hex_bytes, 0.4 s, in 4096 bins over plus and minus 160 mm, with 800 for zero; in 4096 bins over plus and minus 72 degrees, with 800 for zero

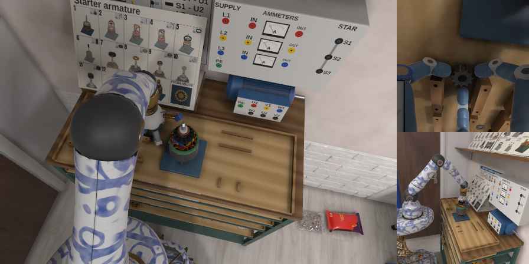R -122 776 424, -1 100 -1, -57 -1 -82, 38, tips 0 -27 133, 23 14 133, -23 13 133. Base. Camera 797, 4 87 48, 100 -4 0

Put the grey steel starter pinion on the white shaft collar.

803800827800800800C7880083D8017CA7D77FE8377E67FE800800800
